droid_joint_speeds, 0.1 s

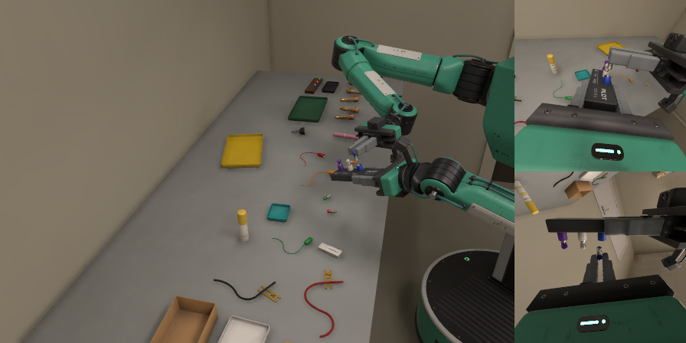R joints 107 59 -112 134 -3 -64 114, 617 -206 260, 99 17 -2, -16 96 21, 9. L joints 78 18 -72 91 98 -38 160, 627 -165 211, 14 -92 -37, -99 -15 0, 43. Torso joints 537. Camera 1309 458 832, -43 -71 -55, -83 55 -7

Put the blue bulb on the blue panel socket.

[-0.09, -0.02, 0.05, 0.02, -0.04, -0.06, 0.15, 1.00, 0.00, 0.00, 0.00, 0.00, 0.00, 0.00, 0.00, 0.70, 0.000]
